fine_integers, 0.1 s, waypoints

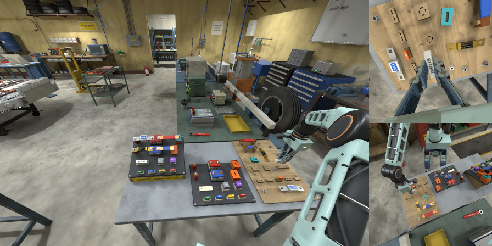R 626 -186 105, 1 0 -100, 90 43 1, 15. Base. Camera 1 168 691, 75 30 -59, 37 -93 0
62598,-18600,10541,16727,26475,38,1469,0,0,0

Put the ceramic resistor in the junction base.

56538,-10573,10717,16758,26552,30,0,1,-3,0
